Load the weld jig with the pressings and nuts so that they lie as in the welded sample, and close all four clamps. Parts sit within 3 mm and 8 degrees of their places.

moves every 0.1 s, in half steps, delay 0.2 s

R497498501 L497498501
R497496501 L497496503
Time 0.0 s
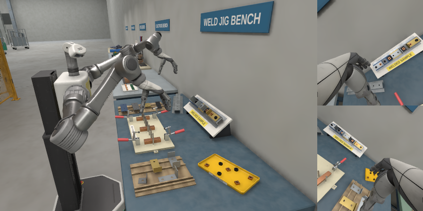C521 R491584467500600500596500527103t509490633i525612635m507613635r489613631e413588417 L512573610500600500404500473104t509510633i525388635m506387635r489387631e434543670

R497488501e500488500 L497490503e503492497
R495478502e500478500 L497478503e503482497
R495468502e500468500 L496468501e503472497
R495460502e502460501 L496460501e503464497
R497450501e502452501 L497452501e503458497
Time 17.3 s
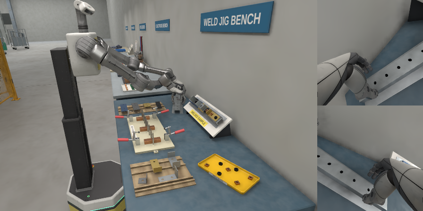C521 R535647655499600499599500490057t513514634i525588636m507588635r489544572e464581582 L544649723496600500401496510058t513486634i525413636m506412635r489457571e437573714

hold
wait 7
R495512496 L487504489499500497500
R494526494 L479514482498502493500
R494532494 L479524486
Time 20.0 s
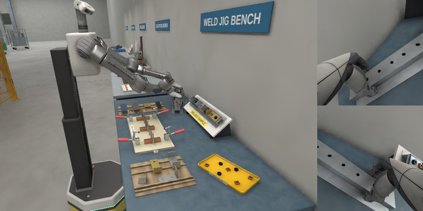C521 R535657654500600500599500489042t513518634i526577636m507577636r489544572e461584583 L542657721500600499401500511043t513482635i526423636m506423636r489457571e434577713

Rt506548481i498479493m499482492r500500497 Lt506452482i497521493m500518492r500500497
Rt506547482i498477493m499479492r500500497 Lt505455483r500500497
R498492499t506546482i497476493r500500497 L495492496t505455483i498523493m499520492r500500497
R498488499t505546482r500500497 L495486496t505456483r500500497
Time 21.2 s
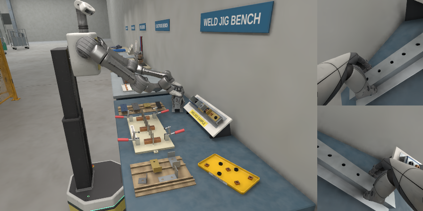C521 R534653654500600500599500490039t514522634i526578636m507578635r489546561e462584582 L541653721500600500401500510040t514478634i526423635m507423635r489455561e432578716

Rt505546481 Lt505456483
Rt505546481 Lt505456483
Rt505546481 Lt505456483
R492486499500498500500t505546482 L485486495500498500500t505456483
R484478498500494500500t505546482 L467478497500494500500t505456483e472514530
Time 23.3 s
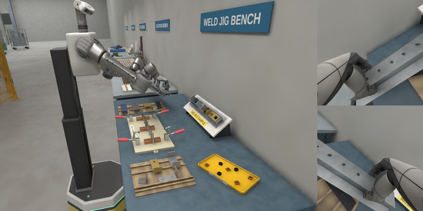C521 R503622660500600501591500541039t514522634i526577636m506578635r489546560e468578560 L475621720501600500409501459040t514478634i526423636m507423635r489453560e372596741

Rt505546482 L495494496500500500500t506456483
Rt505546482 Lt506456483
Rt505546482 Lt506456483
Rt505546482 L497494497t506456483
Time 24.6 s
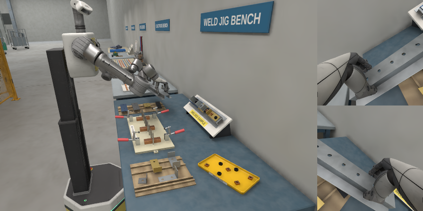C521 R501622643500600500591500541039t514522634i526577636m506578635r489546560e465579543 L474622704500600499409500459040t514478634i526423636m507423635r489453560e372597726

Rt504546482 Lt506456483 B475439482
Rt504546482 Lt506456483 B474436481
Rt504546482 Lt506456483 B473434480
Rt504546482 Lt506456483 B473433480
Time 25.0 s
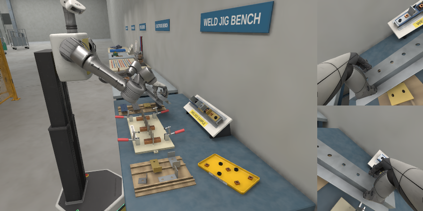C521 R498622611500600500593500536039t514522634i526577636m506578635r489546560e457579513 L474622673500600499407500464040t514478634i526423636m507423635r489453560e373597701

Rt504546482i497476492 Lt506456483 B474434481
Rt504546482 Lt506456483 B475437482
Rt504546482 Lt506456483 B476441482
Rt504546482 Lt506456483 B478446483
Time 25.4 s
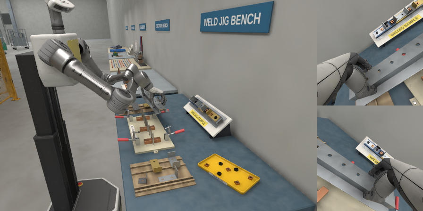C521 R493622572500600501595500531039t514522634i526577636m506578635r489546560e447579478 L472622636500600500405500469040t514478634i526423636m507423635r489453560e373597670

Rt504546482 L497494501500502500500t506456483 B481452485
R497492501500502500500t504546482 Lt506456483 B484459488
Rt504546482 Lt506456483 B486466490
Rt504546482 Lt506456483i496525492 B490474493
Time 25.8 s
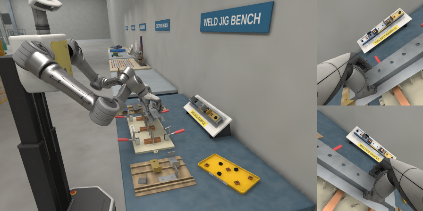C521 R487622541500600501596500526039t514522634i525577636m506578635r489546560e436579449 L469622605500600500403500474040t514478634i526423636m507423635r489453560e372597644

Rt504546482 Lt506456483 B494483495
Rt504546482 L497494503t506456483
Rt504546482 Lt506456483
Rt504546482 Lt506456483
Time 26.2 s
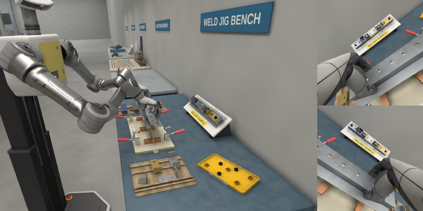C521 R483622526500600501597500524039t514522634i525577636m506578635r489546560e431579435 L467621590500600500403500476040t514478634i525423636m507423635r489453560e371597632

Rt504546482 Lt506456483i498525492
Rt504546482 Lt506456483
Rt504546482 Lt506456483
Rt504546482 Lt506456483
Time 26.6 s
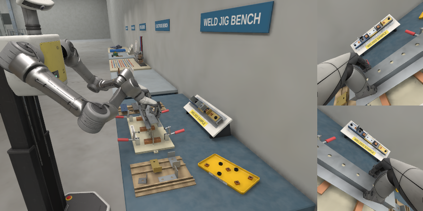C521 R484622527500600500597500524039t514522634i525577636m506578635r489546560e430579435 L468622591500600499403500477040t514478634i525423636m507423635r489453560e371597632

Rt504546482 Lt506456483
Rt504546482 Lt506456483
Rt504546482 Lt506456483
Rt504546482 Lt506456483
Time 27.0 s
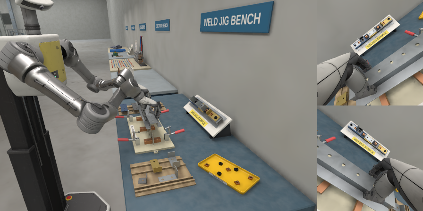C521 R483622526500600501597500524039t514522634i525577636m506578635r489546560e430579435 L467622590500600500403500477040t514478634i525423636m507423635r489453560e371597631

R495502496t503546482 L495502496t506456483
R492526497t503546482 L491524497t506456483
R491548497500500500500t503546482 L488546498t506456483
R494560498t503546482 L491560497t506456483
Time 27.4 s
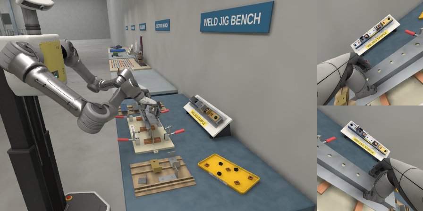C521 R483623526500600500597500524039t514522634i525577636m506578635r489546560e430579435 L467622591500600500403500477040t514478634i525423636m507423635r489453560e371597631

R496558499t503546482 L494558498t506456483
R496544499t503546482e487516506 L496544499t506456483
R497522497t503546482e495506502 L497524497t506456483m499520493
R497504497t503546482e499500502 Lt506456483
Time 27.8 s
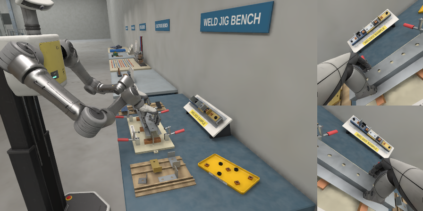C521 R483636526499600500597501524039t514522634i525577636m506578635r489546560e426584436 L466635590499600500403499477040t514478634i525423636m507423635r489453560e366600629

Rt503546482e501498503 Lt506456483
Rt503546482 L496492499t506456483
Rt503546482 Lt506456483
Rt503546482 Lt506456483
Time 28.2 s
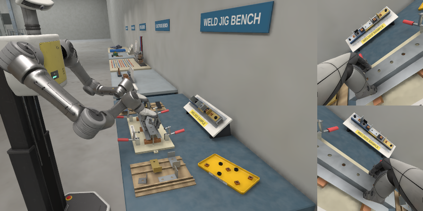C521 R482640526500600500597500524039t514522634i525577636m506578635r489546560e425585436 L466639590500600500403500477040t514478634i525423636m506423635r489453560e365601628

Rt503546482 Lt506456483
Rt503546482 Lt506456483
Rt503546482 Lt506456483
Rt503546482 Lt506456483
Rt503546482 Lt505456483
Rt503546482i498476493 Lt505456483
Rt503546482 Lt505456483
Rt503546482 Lt505456483
Rt503545482 Lt505456483
Rt503545482 L495490496t505456483
Rt503545482 Lt505456483
Rt503545482 L495490496t505456483
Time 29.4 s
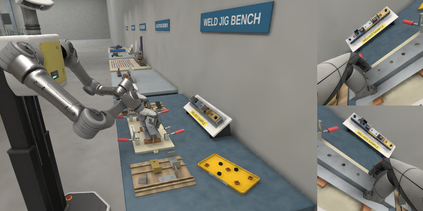C521 R482639526500600500597500524039t514522634i526577636m506578635r489546560e425585436 L466639591500600500403500477040t514478634i525423636m506423635r489453560e365601628

Rt503545482 Lt505456483
Rt503546482 Lt505456483
Rt503546482 Lt505456483
R498494499t503545482 L497496497t505456483
R498496499t503545482 L499500497t505456483
R496496499498502499500t503545482 L500504500498502499500t505456483
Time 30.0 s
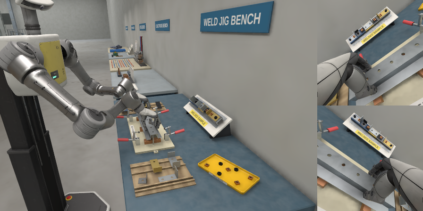C521 R482639526500600500597500524039t514522634i526577636m507578635r489546560e425585436 L466638590500600500403500477040t514478634i525423636m506423635r489453560e364601628

R496496501496502499500t503545482 L500504500496502499500t505456483
R496500501t503545482 L498504499t505456483
R496502499t503545482 L496504499t505456483
R496504499t503545482 L497504497t505456483
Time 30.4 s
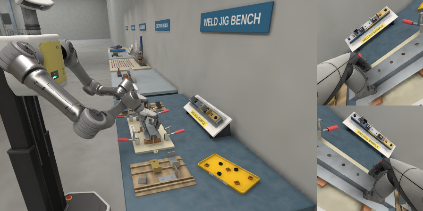C521 R482640526500600499597500523039t514522634i526577636m507578635r489546560e425586437 L466640591500600498403500477040t514478634i525423636m506423635r489453560e364601628

R499504497t503545482 L497504497t505456483
R499506497t503545482 L497504497t505456483
R496504499t503546482 L497504497t505456483
R496504499t503546482 L497506497t504456483
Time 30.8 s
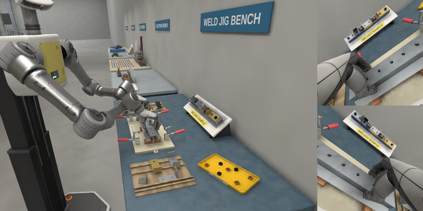C521 R482642526500600499597500523039t514522634i526577636m507578635r489546560e424586438 L466643591500600498403500477040t514478634i525423636m506423635r489453560e363602627

R496504499t503545482 L497506497t504456483
R496506499t503545482 L497504497t504456483e506500502
R496504499t503545482 L497504497t504456483e506500502
R498504499t503545482 L497504497t504456483e505500498
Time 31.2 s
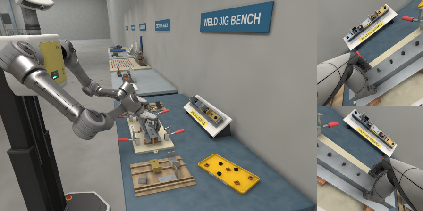C521 R482645526500600499597500523039t514522634i526577636m507578635r489546560e424587438 L466645591500600498403500477040t514478634i525423636m506423635r489453560e363602627

R499504497t503545482 L497504497t504456483e504500495
R497504497t503546482 L497504497t504456484e503500497
Rt503545482 Lt504456484e505502498
Rt503545482 Lt504456483m500520492
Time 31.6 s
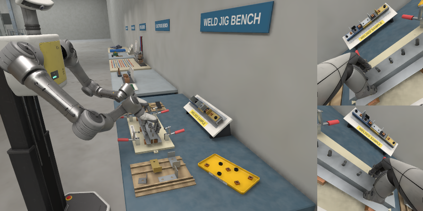C521 R482647526500600499597500523039t514522634i526577636m507578635r489546560e423588439 L466648591500600498403500477040t514478634i525423636m506423635r489453560e362602626

Rt503545482 Lt504456483
Rt503545482 Lt504456483
R499494497t503545482 L499494497t504456483
Rt503545482 Lt504456483
Rt503545482 Lt504456483
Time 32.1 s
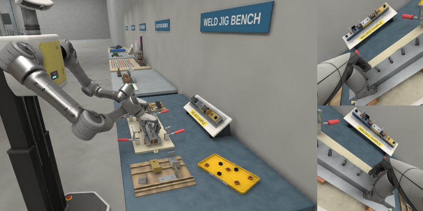C521 R482648526500600499597500523039t514522634i526577636m507578635r489546560e423589439 L466648591500600498403500477040t514478634i525423636m507423635r489453560e362603626

Rt503546482 Lt504456483
R497492497t503545482 L497492497t504456483
Rt503545482 Lt504456483
Rt503545482i497476492 Lt504456483
Rt503545482 Lt504456483
R498498499t502541486i497478494m500480492 L496498499t503460487i498522493m499518493
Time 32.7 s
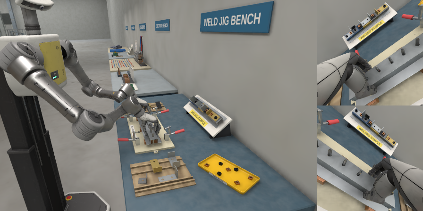C521 R482648526500600499597500523039t514522634i526577636m507578635r489546560e423589438 L467648591500600498403500477040t514478634i525423636m507423635r489453560e362603626

Rt500520496i499490498m500490497 Lt501481496i499510498m500509498
Rt500501500i500501500m499500500 L496496499500500500500t500501500i499500500m500500501
Rt500499500m499501500 Li500499500m500499500
Ri500501500 L498498499
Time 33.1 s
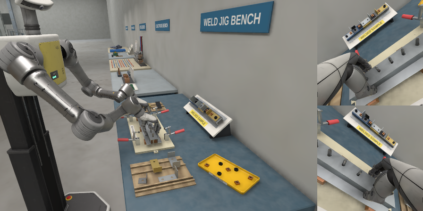C521 R482648526500600499597500523040t514521634i526577636m507578635r489546560e423589439 L466648591500600498403500477041t514479634i526422636m507422635r489453560e362603626

Rt500500499i500501500m500501500 Lt500500499i500499500m500499499
Ri500502500m500502500 Lt500501500i500498500m500498500
Rt499496500i500505500m500506500r500499502 Lt499505500i500495500m500495500r500501502
Rt499494500i500507500m500508500r500499505 Lt499507500i500492500m500492500r500502505
Rt499494500i500507500m500508500r500497507 Lt499505500m500493500r500501506
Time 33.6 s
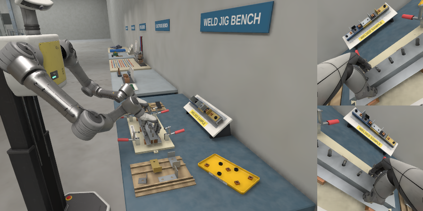C521 R482648526500600499597500523046t513519634i526580636m506581636r489546560e423589439 L466648591500600498403500477046t513482634i525419636m507420635r489453560e362603626

Rt500497500m500504500r500498507 Lt500502500r500501506
Rt500499500m500501500r500499506 Lt500499500m500499500r500501505
Rt500501500m500499500 Lr500502504
R496482499r500500502 L497490497r500501503
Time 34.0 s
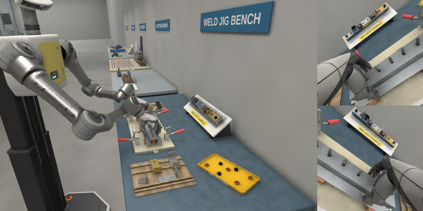C521 R482648526500600499597500523059t512513634i526588636m506589636r489543568e423589439 L466648591500600498403500477059t512487634i525412636m507412635r489455567e362603626

R496460499r500500501 L497478497m500499500
R497436486 L497460497t499504500i500496500m500496500
R493422466500502500500e516472461 L498444499
R487428436500504500500i499500500e506472436 L491448520
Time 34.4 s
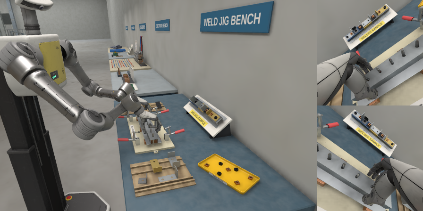C521 R482642526500600499597500523058t513514634i526588636m506588636r489544571e424588438 L466645591500600498403500477058t513486634i525412636m507412635r489456571e363602627

R482446408500506500500e490476416 L480466548t500501500
R479464393499506502500e475480406 L474486567
R478474386499506502500e467480403 L471496575
R478480386500508500500e461478403 L473502575
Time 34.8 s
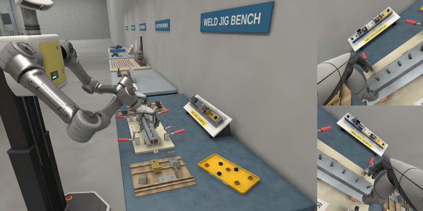C521 R480629511501600499598499520058t513514634i525588636m506588636r489544571e424583425 L464637597500600498403500477066t512490634i526408636m507408635r489456571e362599632

R478482386500508500500e456474405 L475504576503498499500
R480482384499508502500e452468408 L475506576
R480482384499506502500e449462411 L473506575
R478484386499506502500e445456412 L471504575502500501500
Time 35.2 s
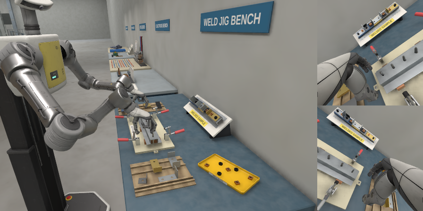C521 R475625488501600500599499515058t513514634i525588636m506588636r489544571e415578405 L459638613501600499403500476066t512490634i526408636m507408635r489456571e352592640

R477484387500508500500e443452417 L471504573
R479482388500508500500 L473506575
R479482388499506502500 L473506575
R479482388499506502500 L473504575
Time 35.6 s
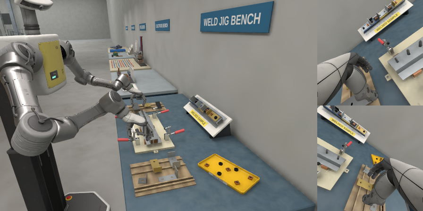C521 R471622464501600500600499510058t513514634i525588636m506588636r489544571e403570386 L453639630500600499403500477066t512490634i525408636m507408635r489456571e344585647

R479482388500508500500 L473506573
R479482388500508500500e436422443 L474506571503498499500
R480482386500508500500e437416450 L476508566
R479482388500508500500e440416459 L480508555
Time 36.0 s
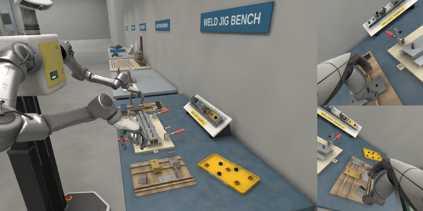C521 R467618441500600500600500505058t513514634i525588636m506588636r489544571e388557371 L448641645500600499403500476066t512490634i525408636m507408635r489456571e337578652

R479480388500506500500e440412465 L484510545
R480482386500506500500e444410473 L487512529
R480482386500508500500 L491514518
R480486397500508500500 L495510507
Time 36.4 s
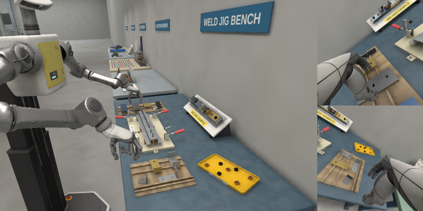C521 R463614417500600500600500500058t513514634i525588636m506588636r489544571e375538362 L445643657501600500403501476066t512490634i525408636m507408635r489456571e334573655

R482492410500506500500
R486500433
R492508459500502500500
R495508479
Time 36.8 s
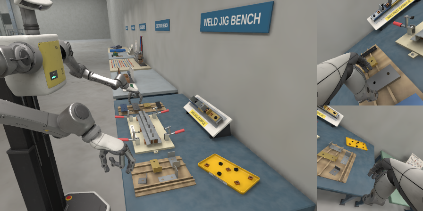C521 R459612397500600500600500495058t513514634i525588636m506588636r489544571e365522359 L444645658501600500403501476066t512490634i525408636m507408635r489456571e333573655

hold
L497498501
R497498501
hold
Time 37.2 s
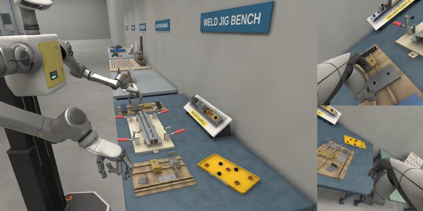C521 R458614393500600500600500495058t513514634i525588636m506588636r489544571e364520359 L444645658501600500403501476066t512490634i525408636m507408635r489456571e333573655

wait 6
L499500502
hold
hold
L499512502
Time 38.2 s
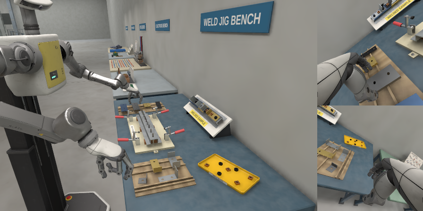C521 R458614393500600500600500495058t513514634i525588636m506588636r489544571e364520359 L444645658501600500403501476066t512490634i525408636m507408635r489456571e333573655

L499528504499500502500
L499534504
L499532502
L500526500
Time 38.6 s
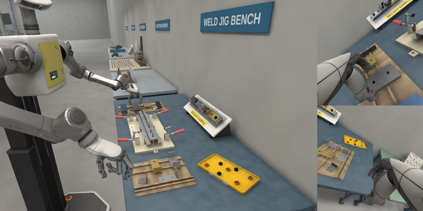C521 R458614393500600500600500495058t513514634i525588636m506588636r489544571e364520359 L444648659500600500403500476066t512490634i525408636m507408635r489456571e334574654

L498520499
hold
hold
hold
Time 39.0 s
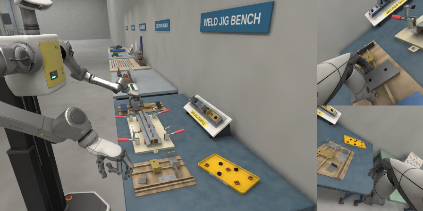C521 R458614393500600500600500495058t513514634i525588636m506588636r489544571e364520359 L444654659499600500403499476066t512490634i525408636m507408635r489456571e335578652

L498500499t501496500i500502499m500503500
Lt501492500i500506499m500507500
Lt502489500i500509500m500510500
Lt502490500i500510500m500511500
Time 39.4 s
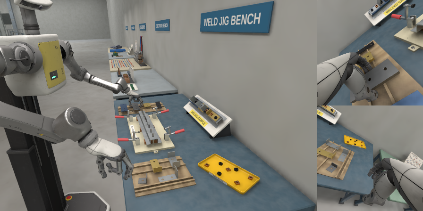C521 R458614393500600500600500495058t513514634i525588636m506588636r489544571e364520359 L444654659500600500403500476062t512488634i525410635m507410635r489456571e335578652

Lt500502500i500505500m500505500
Lt500494500m500504499
Lt502475495i499510498m499511496r500500498
Lt504458488i498517497m499518494r500500497
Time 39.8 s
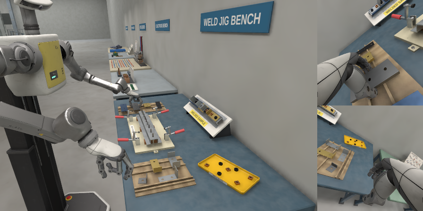C521 R458614393500600500600500495058t513514634i525588636m506588636r489544571e364520359 L444654659500600500403500476052t513485634i526417635m507417636r489456571e335578652

L497494501t505454485i498520496m499520493r500500497
L499484502t505454484i498523495m499523492r500500497
L500472500t505455484r500500497
L498460499t505455484r500500497
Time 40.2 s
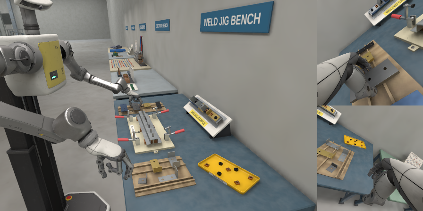C521 R458614393500600500600500495058t513514634i525588636m506588636r489544571e364520359 L444654659499600500403500476048t513481634i525417635m507417635r489456568e335578652

L497460501t504457485i498522495m500522493r500499497
L498476499t504459487i498521496m500521494r500499497
Lt503462489i498519496m500520494r500499497
Lt503465490i498518496m499519494r500499497
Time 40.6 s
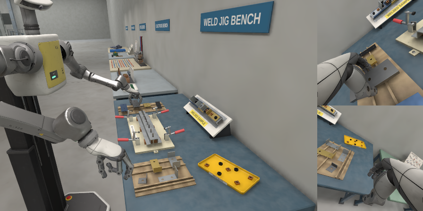C521 R458614393500600500600500495058t513514634i525588636m506588636r489544571e364520359 L444647659500600500403500476048t513481634i525418635m507417635r489456564e334574654

Lt502467491i499517497m499518495
L499484497t502470492i499515497m499516495r500499499
L499464496500502500500t502471492
L502442482500512500500t502471493
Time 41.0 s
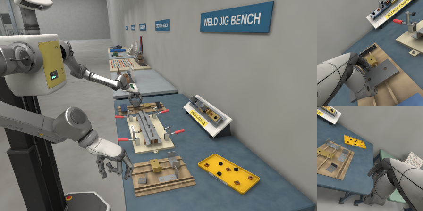C521 R458614393500600500600500495058t513514634i525588636m506588636r489544571e364520359 L444647659499600500403500476048t513481634i526417635m507417636r489454561e334574654

L509428458500528500500t502468492i498517497m499517495e514432539
L517432436500544500500t503463490i498518496m499519494e527422542
L522446421498554499500t503462489i498519496e541422538
L523462415498558499500t503462489m500519494e555430531
